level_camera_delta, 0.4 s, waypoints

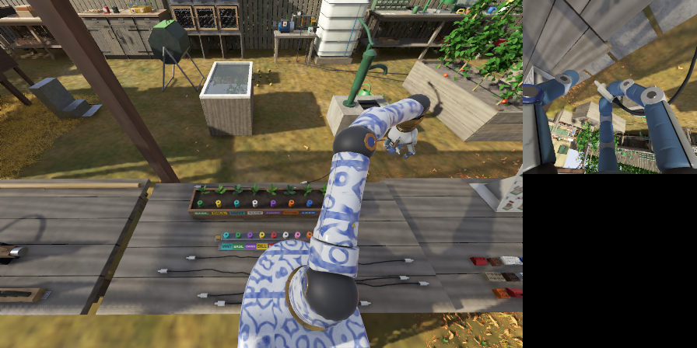R 595 526 573, 40 89 20, -34 -6 94, 35, tips 0 -52 146, 13 -1 144, -11 -1 143. Base. Head 0 51. Camera 826, 0 78 63, 100 0 0

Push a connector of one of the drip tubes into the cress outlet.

R479409496534537517485t500500500i481500490m519499490 E500500
